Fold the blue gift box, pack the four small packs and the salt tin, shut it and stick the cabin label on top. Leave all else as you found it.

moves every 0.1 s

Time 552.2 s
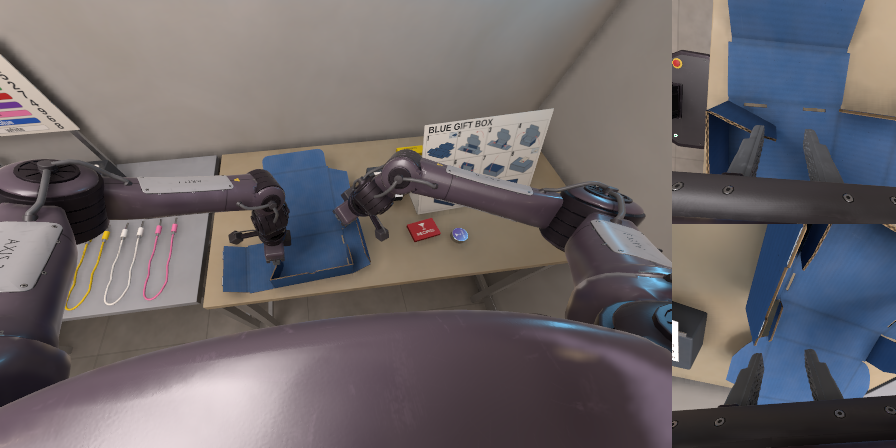C561 R506657344478590536425508434042e593585295 L454679319486599499480498598040e410569290

R497498516499470480500e469485527
R497498518499471480468e467485525
R497498518499471480500
R498498517500471480500
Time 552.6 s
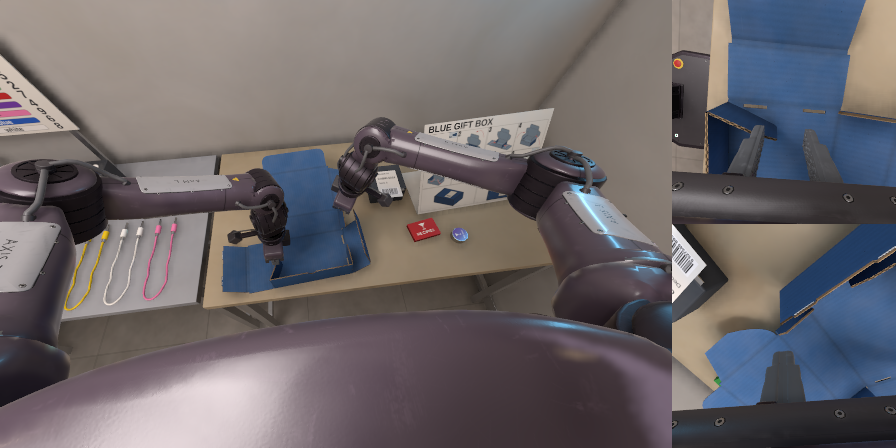C561 R505656352491596528467524409000e579578306 L454679319486599499479499598040e410569290

R498498517500470480500
R498498518500470480500
R499497518500472481500
R499498511500482488500
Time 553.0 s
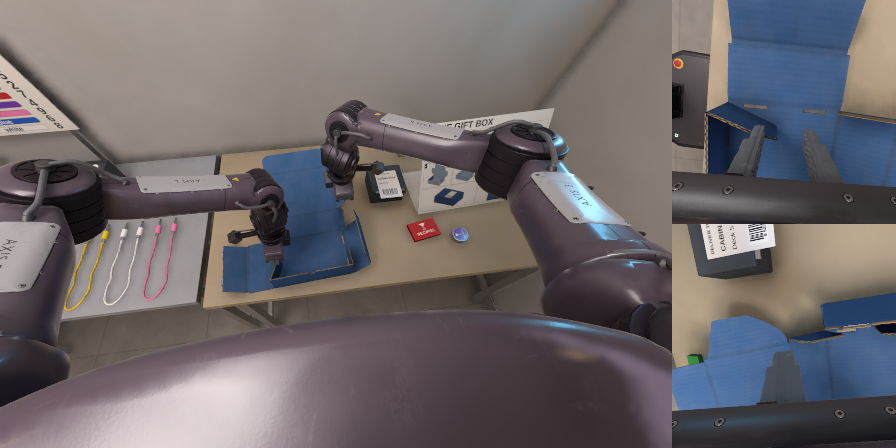C561 R505655360508596527518526405000e564571311 L454679319486599499479499598040e410569290

hold
R501499500500499499500
R501499499
hold
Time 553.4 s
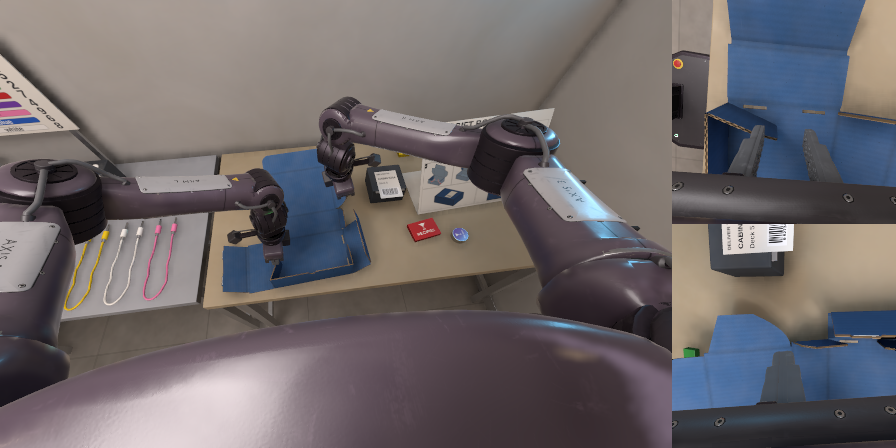C561 R505655361510596528524525406000e562571312 L454679319486599499480498598040e410569290

hold
hold
R500500499
hold
hold
R500500499
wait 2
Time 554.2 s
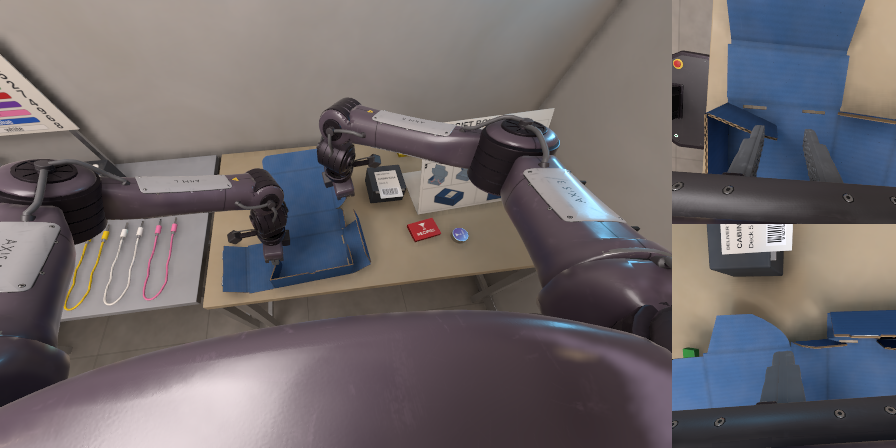C561 R505655361510596528524525406000e563571312 L454679319486599499480498598040e410569290

R499511499500500501500
R498523500500500503500
R497530500500500504500
R497532501500500504500
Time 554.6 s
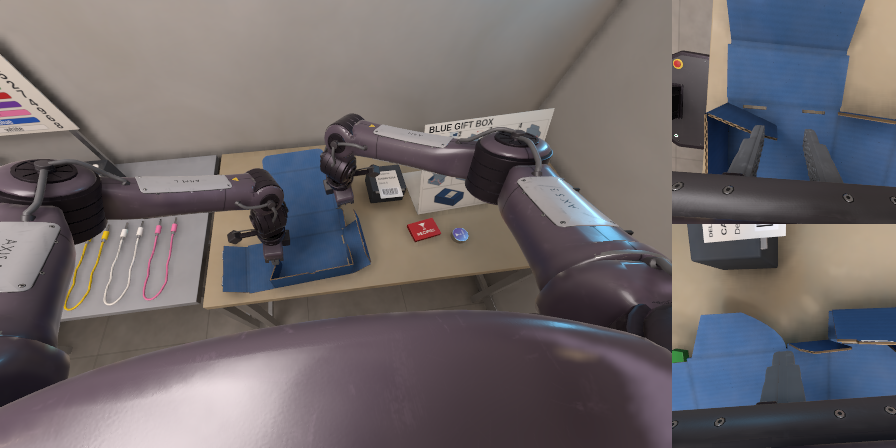C561 R504664361507596527523525406000e563575310 L454679319486599499480498598040e410569290

R497528500
R499521498
R500511493
R501503488
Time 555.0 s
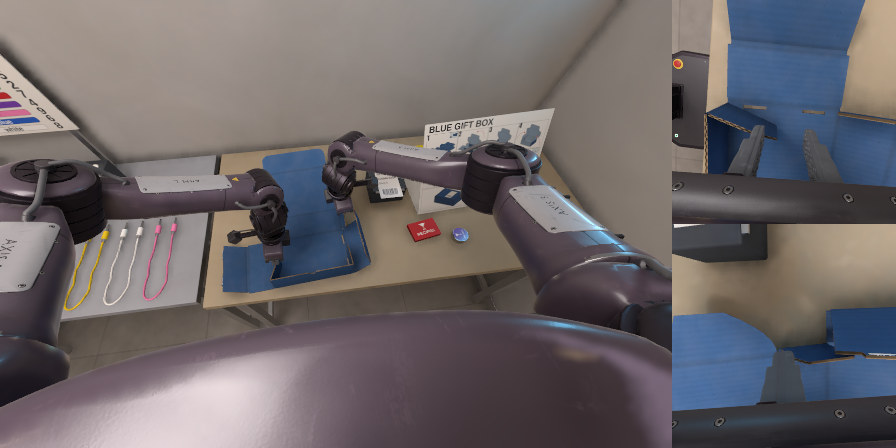C561 R504674360505596527523526406000e562579309 L454679319486599499480498598040e410569289

R503498485e508498500
R504497482
R504499475
R504502468
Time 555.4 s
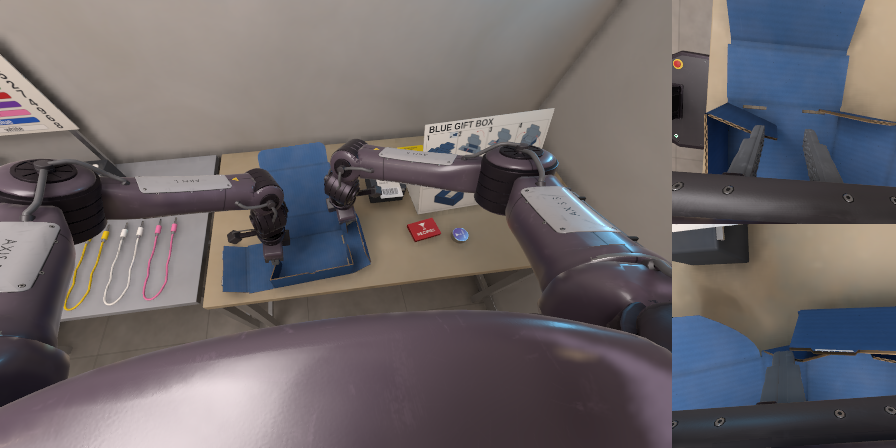C561 R505673351504596528523526406000e567579308 L454679319486599499480498598040e410569290

R504508466
R505513467
R504515472
R503514479
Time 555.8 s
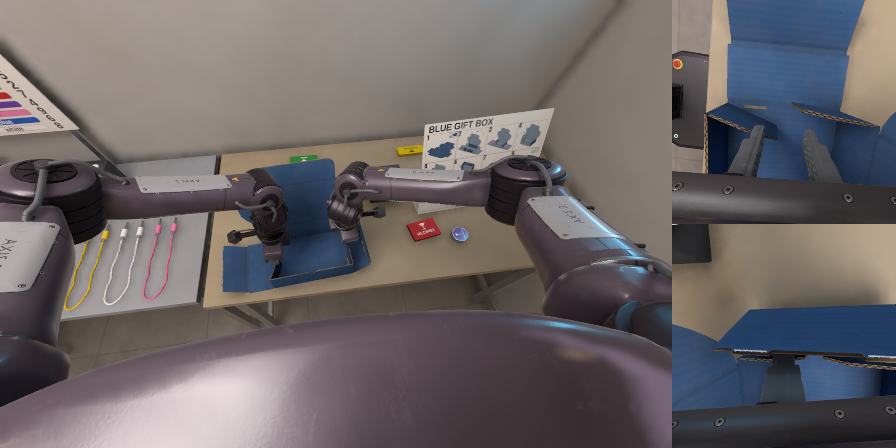C561 R507677338504596528523526406000e572582306 L454679319486599499480498598040e410569290

R502511488
R501508495 L499507496
R500505499 L498503496
L496499496
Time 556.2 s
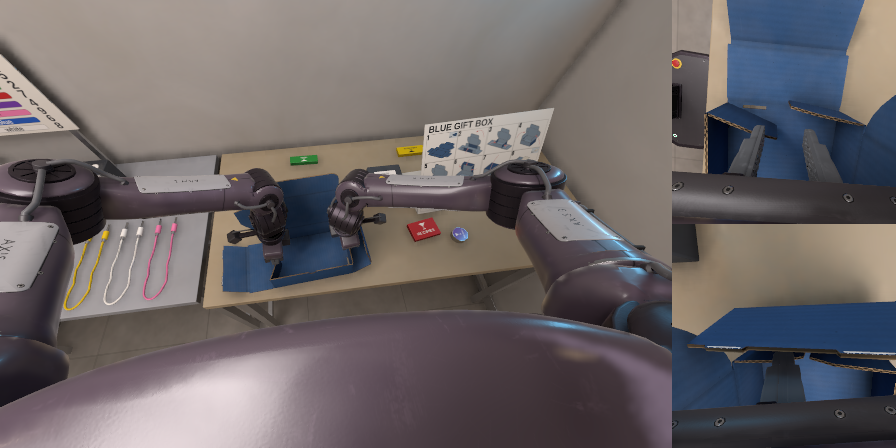C561 R507679336504596528523526406000e573584305 L454679319486599499480498598039e410569290

L491498494
L488500494
L487502495
L490504495
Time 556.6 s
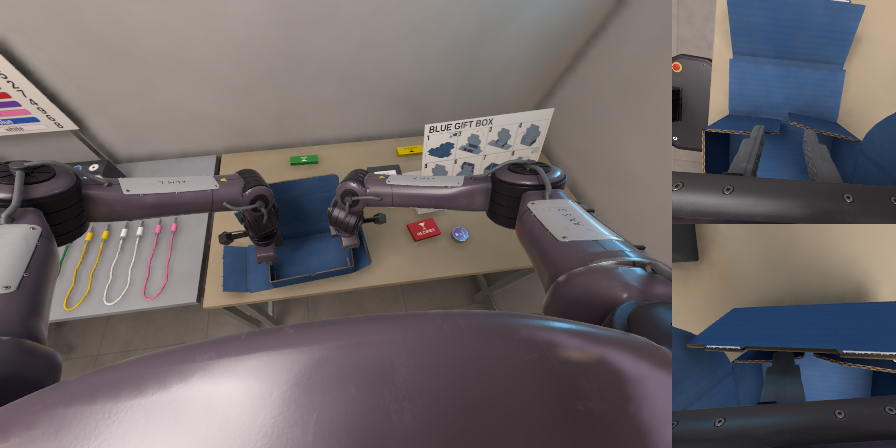C561 R508679336504596528523526406000e573584305 L449677318486599500480497598040e406567288

L494507496
L498510497500500500500
R501501501
R501498501 L502507496
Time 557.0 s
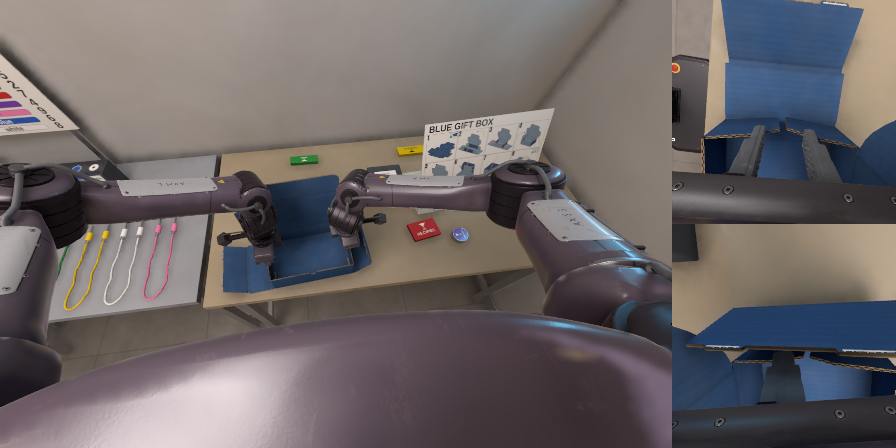C561 R508679336504596528523526406000e573584305 L448679318486599500479497598039e406568287

R501496501 L504506496
R500496500 L508506496
R500497499 L512506497
L514507497
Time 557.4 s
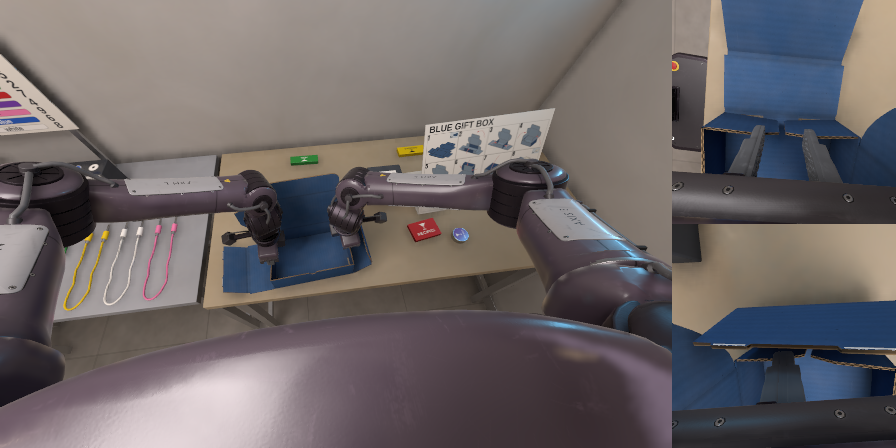C561 R508678336505596527523526406000e574583304 L452679319486599501480496598039e408568288

L510509496
L506511495
L503511495
hold
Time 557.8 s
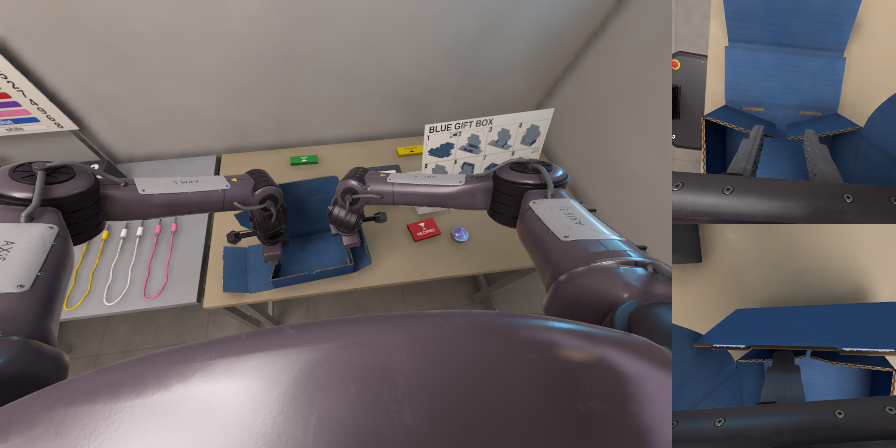C561 R508678336505596528523526406000e574583305 L453679319486599500480497598041e410569289

hold
R500480500
R500460499500501501500e505483506
R503450495500503502500e510472509
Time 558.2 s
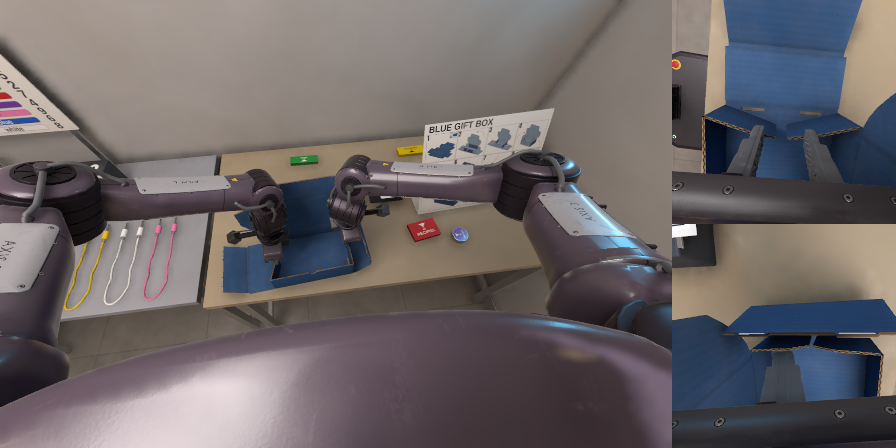C561 R508667336503596528521526406000e575580306 L453679319486599500480497598041e410569289

R508451488500507505500e516465508
R513462480500516512500e532472497
R517475475500525518500e546488483
R520483473500529521500e554499471
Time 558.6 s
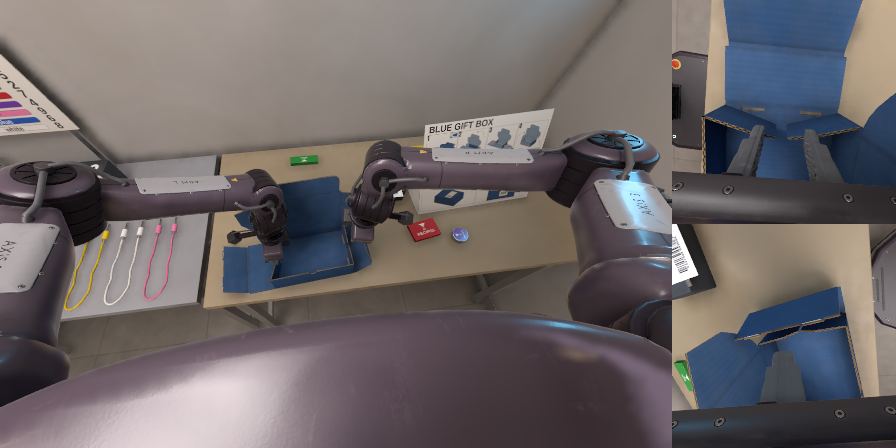C561 R514652327492595529489528405000e589569304 L454679319486599500480497598041e410569289

R521487474500530522500e554503462
R519492482499529522500e551502456
R516498490498528522500e546498455
R513506500495527523500
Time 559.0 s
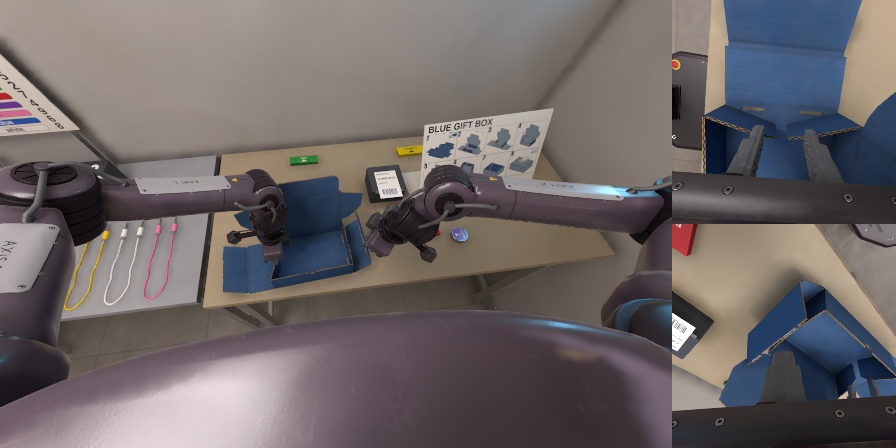C561 R522650321474590534442513420000e611570287 L453679319485599500480497598041e410569290

R509512509491526524500
R507518520490525524500
R506523527490525524500
R505525531490525524500
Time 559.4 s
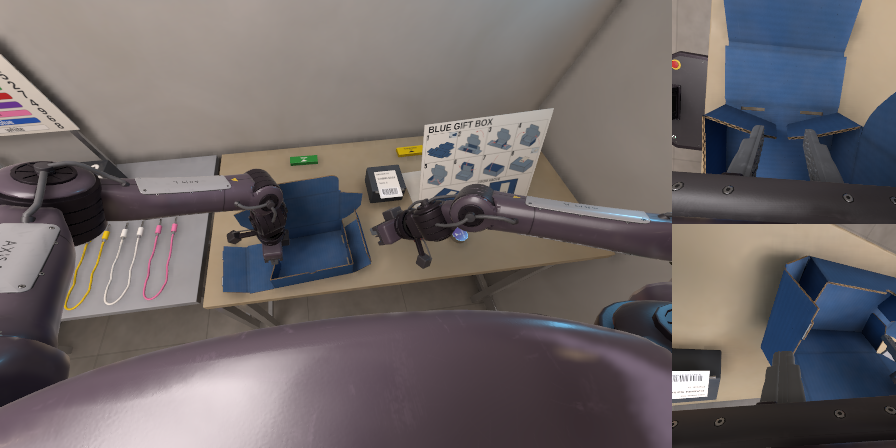C561 R525658330456583535417477450000e618570275 L453679319486599500480497598041e410569290

R505526532490525524500
R504524530491523523500
R503521525493519519500
R501512514496511511500
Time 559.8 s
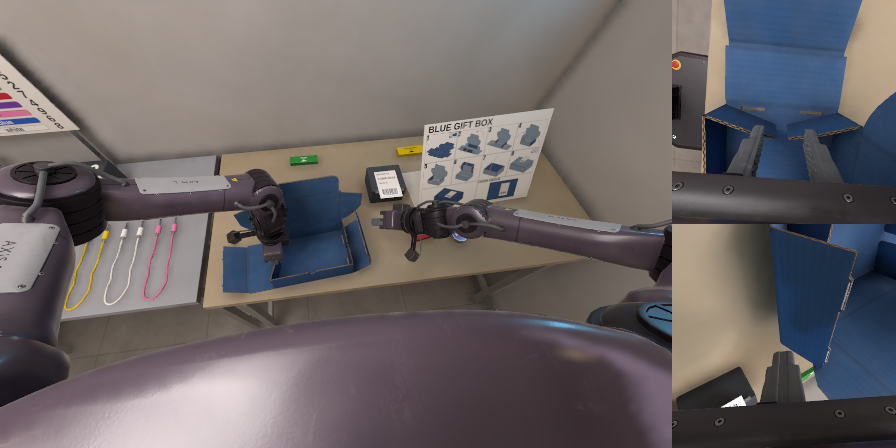C561 R527668342444572541417447481000e617576274 L453679319485599500480497598041e410569289

hold
R498500500
R498500500500500500500
hold
R497502499
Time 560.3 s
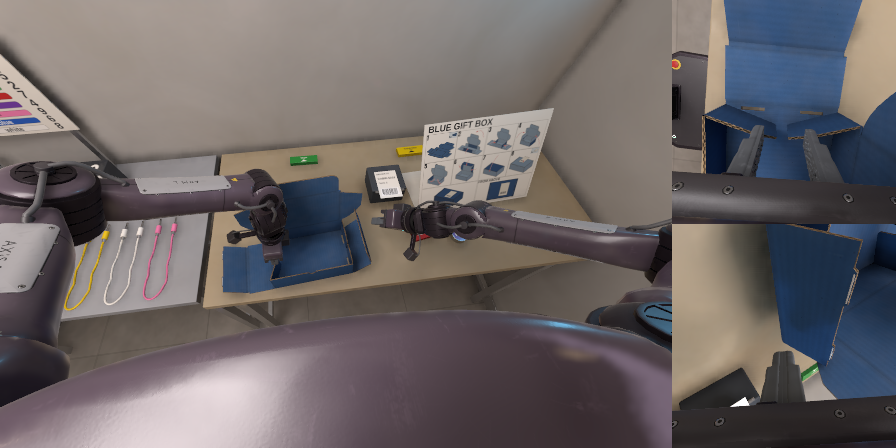C561 R527668342444572541418446483000e616577274 L453679319486599500480497598041e410569290

R491516497
R485528496499500501540e485518510
R489523497499500505540e489514507
R497511499499500510540
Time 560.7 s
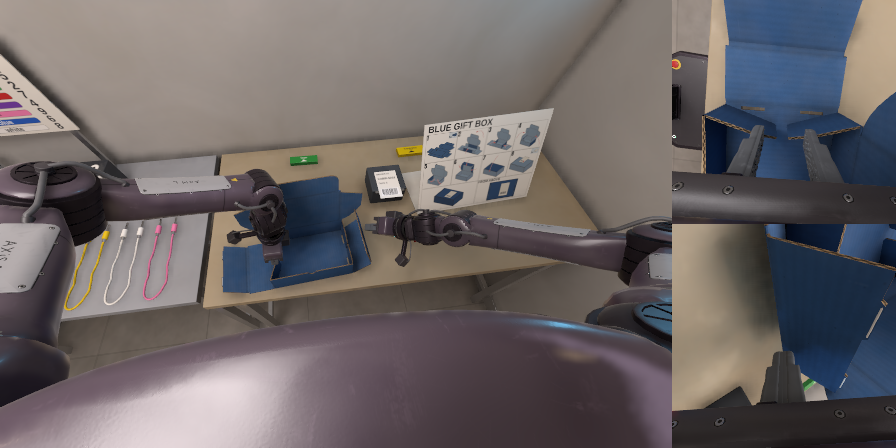C561 R523677342441570540420442483000e612582276 L453679319486599500480497598041e410569289

R501506499498500512540
R501503500497500511537
R500502500498500507500
hold
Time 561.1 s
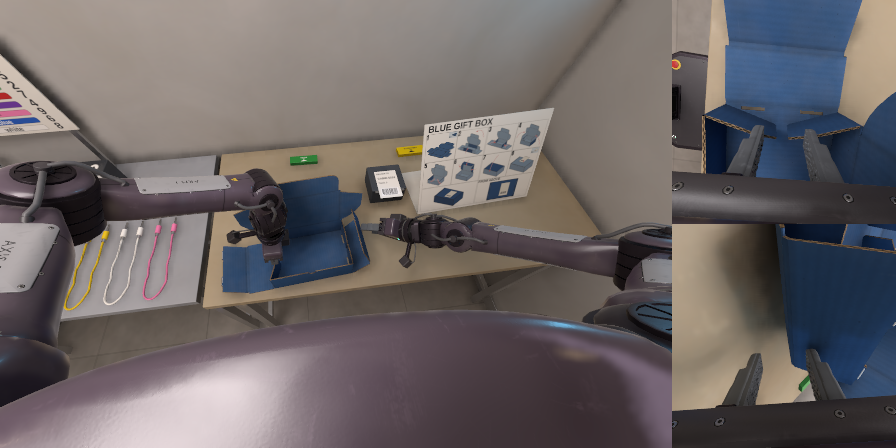C561 R524679342431562538430431485046e611584275 L453679319485599500480497598041e409569290

hold
R499499499
R498499499
R489497497500500502500
R479494495
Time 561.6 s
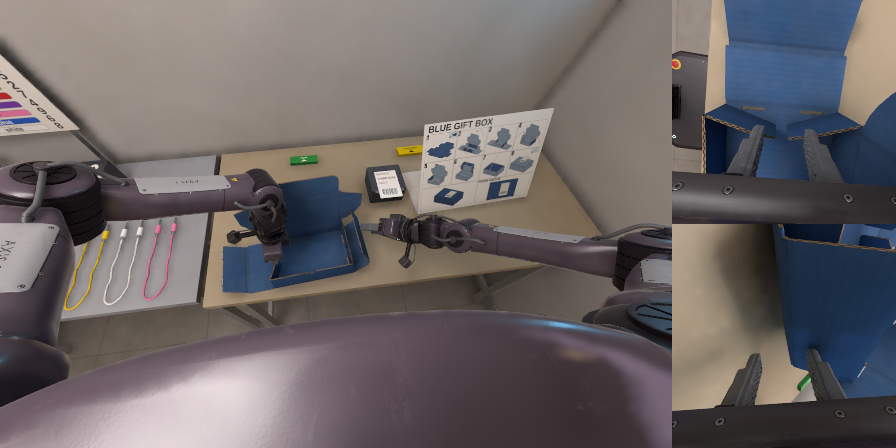C561 R523679342431561538430430485046e611585275 L453679319486599500480497598041e409569290

R471494494500500497500
R468494493501500491500
R471496494503500487500 L499509495
R476500495504500484500e485504516 L499508495
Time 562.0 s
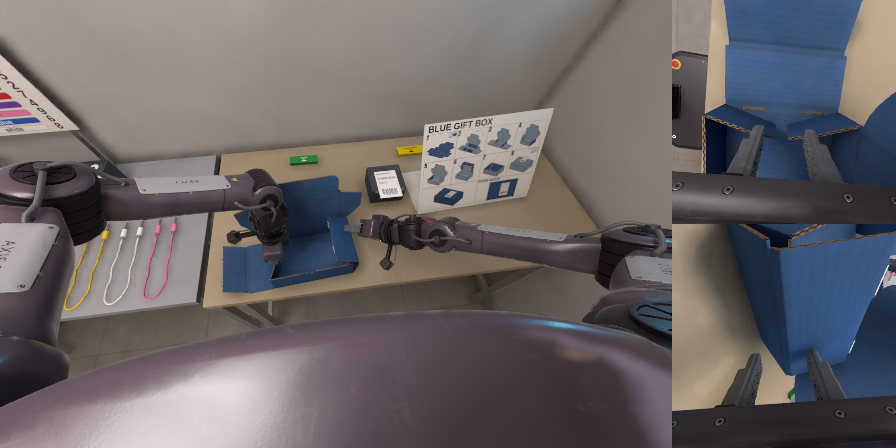C561 R510676339437567539424438484046e608587278 L453679319486599500479497598041e409569290

R481504496503500482500 L497507494
R485507497503500481494 L495507494
R491511497504500481500 L495507494
R494512498504500482500
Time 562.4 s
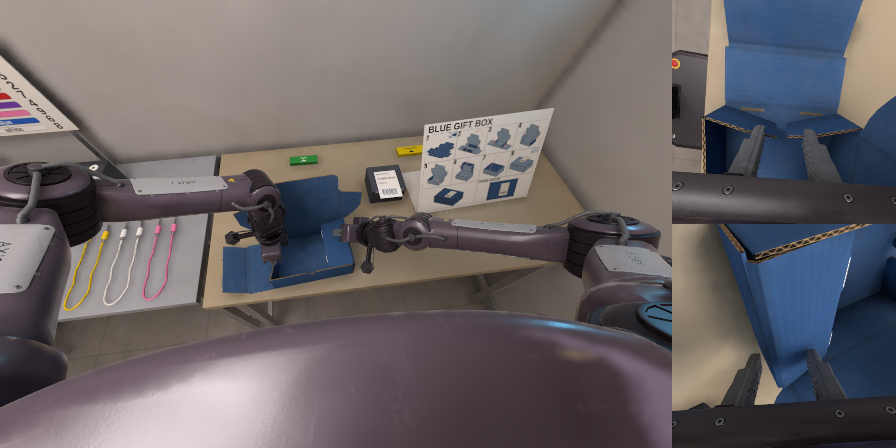C561 R504679337457579544410461481046e600590285 L453679319486599500479497598039e408569289

R498511498503500485500 L497507494
R499509499502500489500
R499508499501500491494
R500508499502500490500
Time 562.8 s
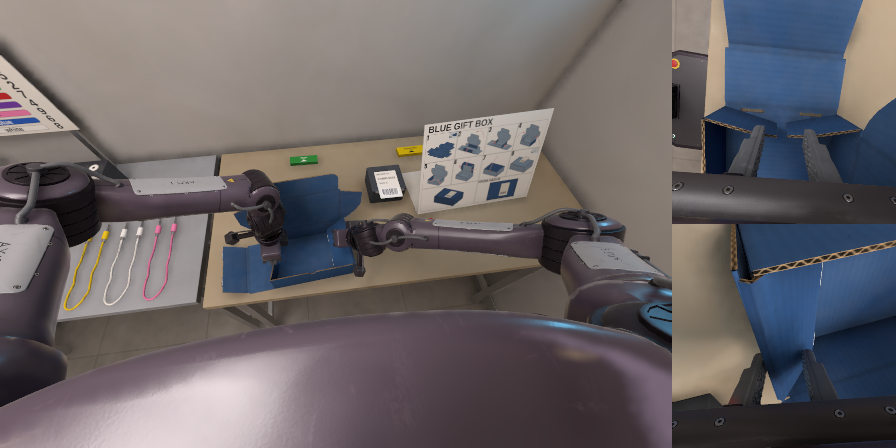C561 R504682337471584547404478480037e594593288 L452679319486599500479497598039e408569289

R502510499502500487494
R504512501503500484500e478506510
R505510501503500486494
R507507501502500490500
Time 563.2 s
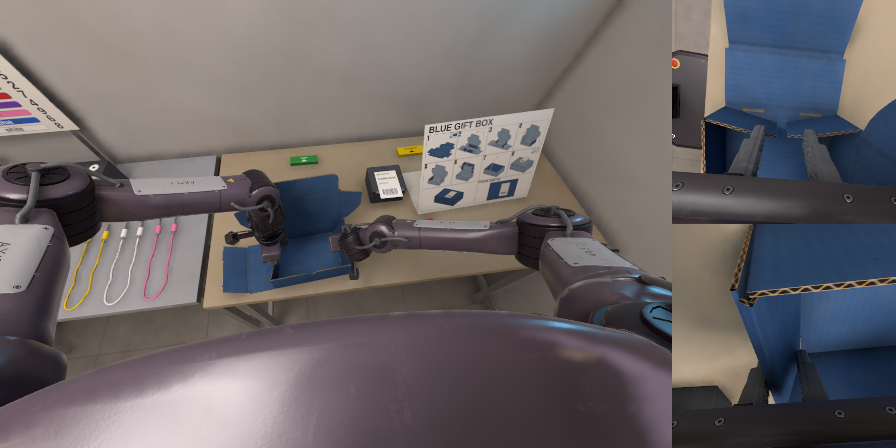C561 R505687337490586551402501479025e586596291 L453679319486599500479497598039e409569289

R507506501501501492494
R505505500501500493500
R503505500501500496494
R502506500
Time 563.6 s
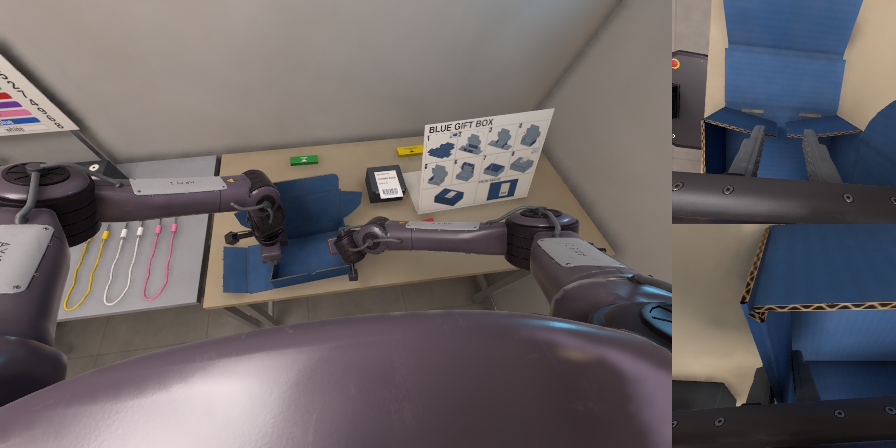C561 R507689338497585552403510479015e584597291 L453679319486599500479497598039e409569289

R503508500500501499494
R503509500
R502509500
hold
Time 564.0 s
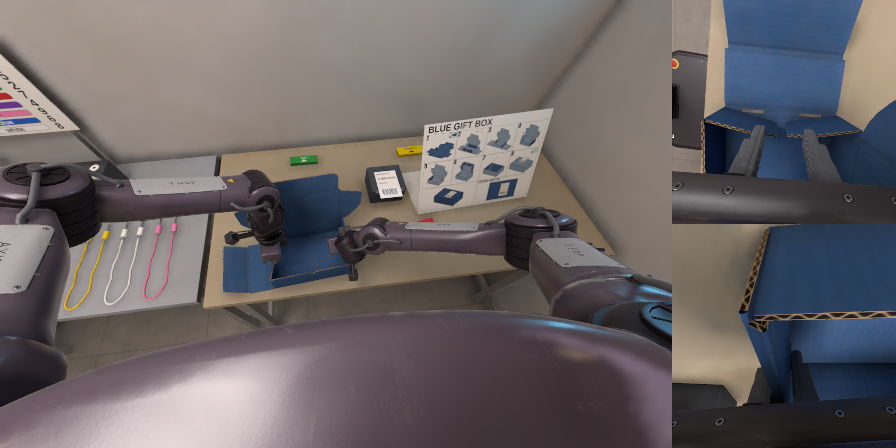C561 R507690338497585552403509479014e583597292 L452679319486599501479496598039e408569289

R502506499500500498495
R502506499
hold
R501510499 L497504494
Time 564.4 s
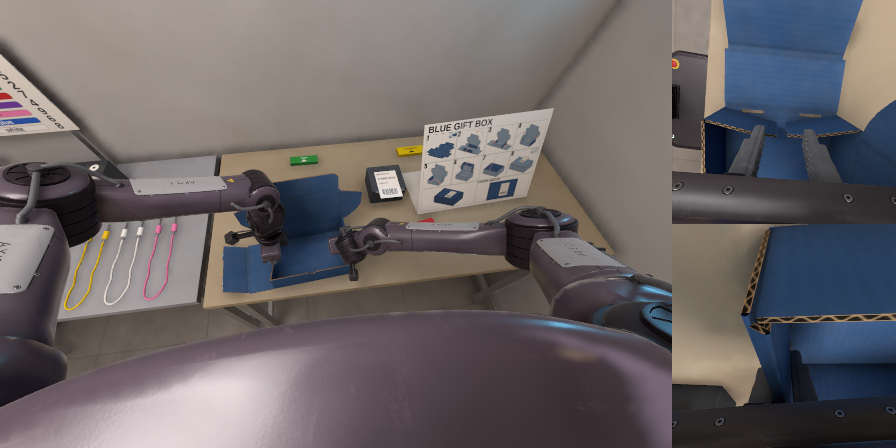C561 R507690338496585552403508479012e583597292 L452679319486599500479497598039e408569289

R499513499 L494501493
R499514498500501497505 L493496493
R500498500500500500500 L500500501501500500500
hold
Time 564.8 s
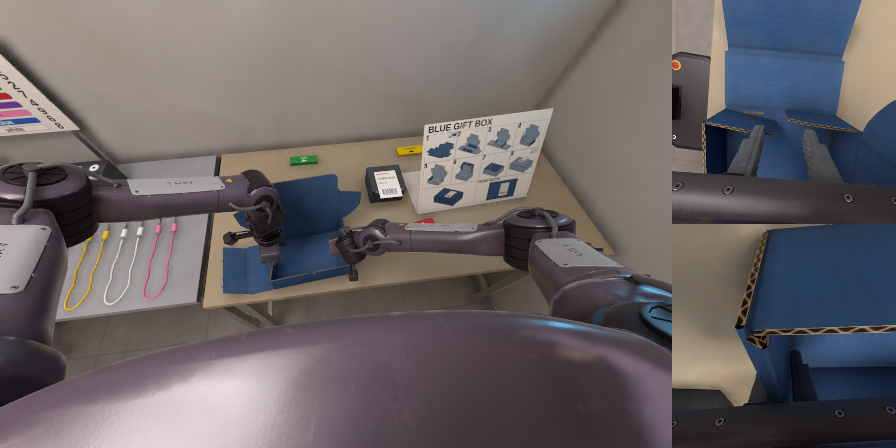C561 R507691338494586551403507478012e584597291 L452678319486599500479497598040e408569289

R499498501501501499505
L500500498
R500499498
R500501498501500498500
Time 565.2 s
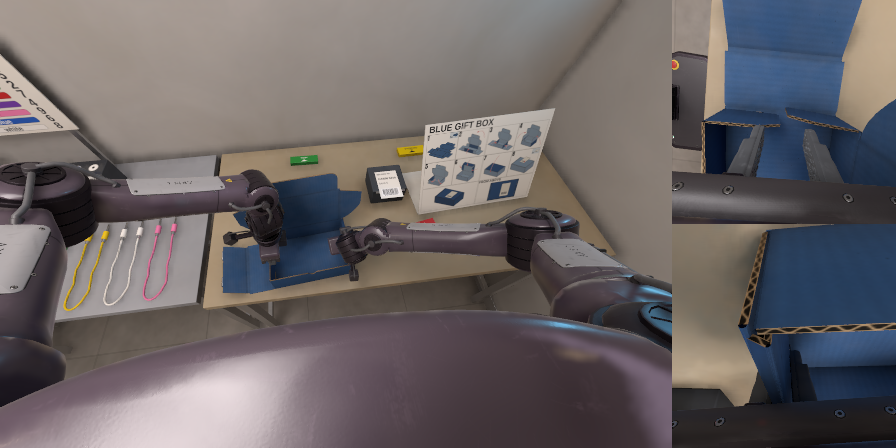C561 R506691338495586551402507479011e584597290 L452678318486599501479496598040e408569288

R502505498502501496500
R503509497503501495500
R503511498502501495500
R503513498
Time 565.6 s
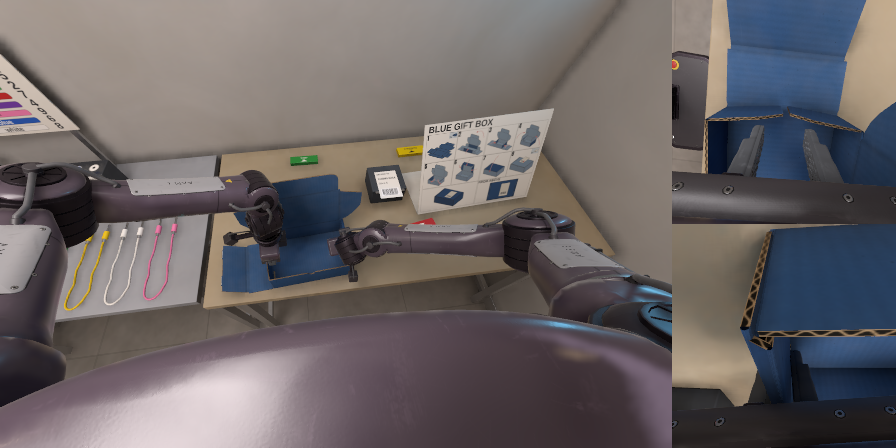C561 R506692338496585552403508479013e583598291 L452679319486599501479496598040e408569289

R503514498502501496505
R503514498502501496511
hold
hold
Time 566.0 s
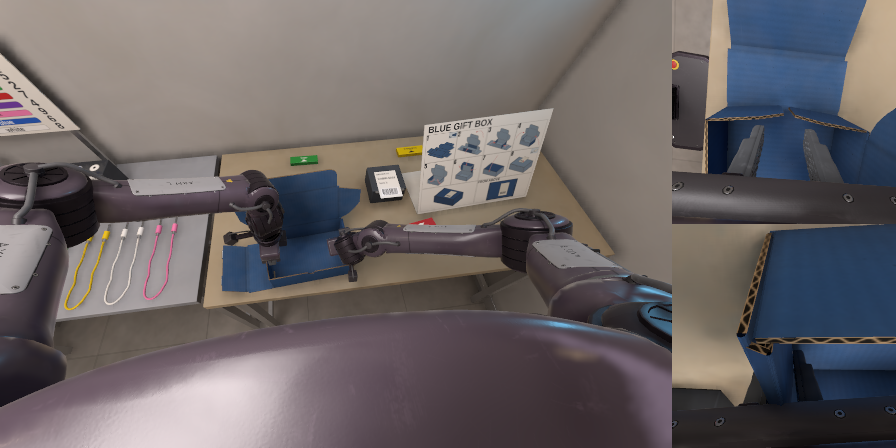C561 R506692339497585552403509479018e582598292 L452679319486599501479496598040e408569289

hold
hold
R501511498503501499500
R501512498
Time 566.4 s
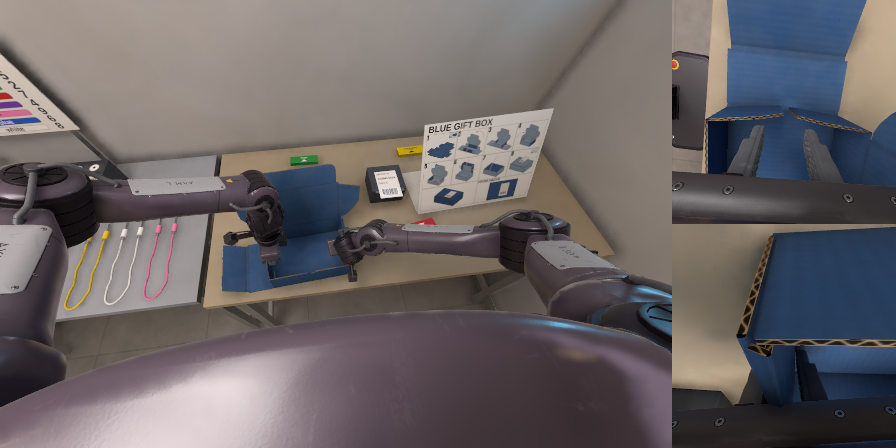C561 R507692338498586551403511479024e582599291 L452679319486599501479496598040e408569289

hold
hold
R500507498502501505500 L491493498506495497460
R498504498501501510500 L482486495512489493500
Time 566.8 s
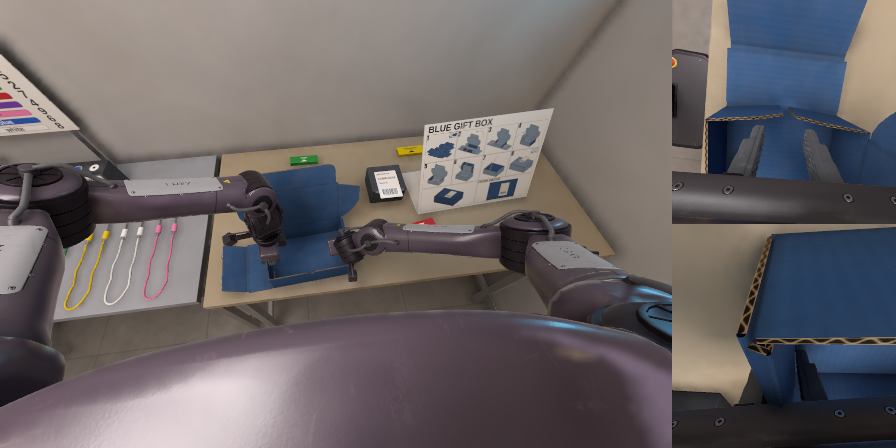C561 R506693338497586550403509479024e583599291 L452678319487599502478495598040e404568287

R500503499 L476486491513481488500
R502503499504500502500 L474490488511474485500
R502504499503500501500 L471492487509471483500
L469492487508470482500
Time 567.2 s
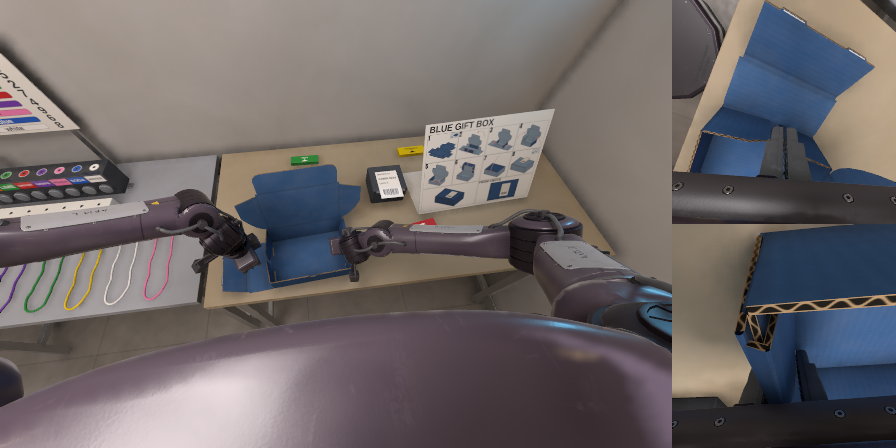C561 R506692337491586550402501480024e586597290 L440673314504598519442486580000e383565266

L468492487508470482500
L468494489508471483500e476490443
L471497492509470483500e484490451
L474501496508470482500
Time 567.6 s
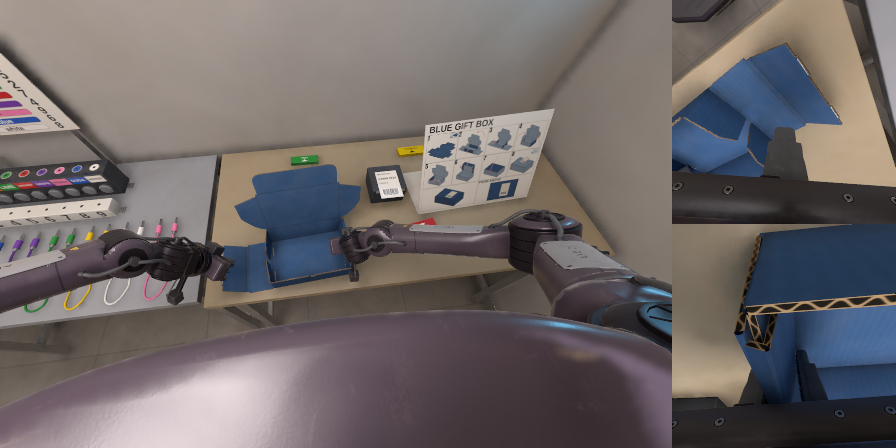C561 R506692338491586550402501480024e586598290 L425670310516592537410498544000e372561240

L475508500505473480500
L474514504503475477500
L476521509502476475500
L480525512502477475500
